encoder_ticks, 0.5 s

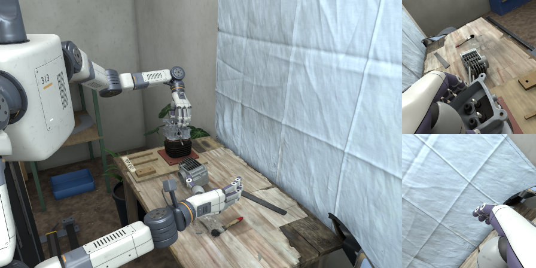R joints 10 29 -32 101 105 -12 14, 538 -29 259, 13 99 0, 99 -13 0, 96, tips 15 -23 117, 21 117 117, 4 118 119, -13 118 115, -28 114 95. L joints 11 59 7 58 94 -101 -83, 390 566 178, -19 -15 -97, -49 87 -4, 66, tips 15 -12 125, 22 -95 126, 4 -91 126, -13 -88 122, -27 -90 109. Torso joints 660. Base. Camera 499 -807 764, 0 91 -42, 100 -1 0
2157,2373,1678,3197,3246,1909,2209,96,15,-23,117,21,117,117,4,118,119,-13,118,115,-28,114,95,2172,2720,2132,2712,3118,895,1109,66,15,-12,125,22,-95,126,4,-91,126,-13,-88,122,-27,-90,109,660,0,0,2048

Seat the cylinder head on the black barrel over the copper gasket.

2155,2374,1681,3199,3247,1908,2208,96,15,-23,116,21,117,117,4,118,119,-13,118,115,-28,115,95,2160,2725,2143,2732,3126,892,1123,51,17,-68,102,21,-66,126,4,-67,121,-12,-79,122,-28,-89,109,660,0,0,2048
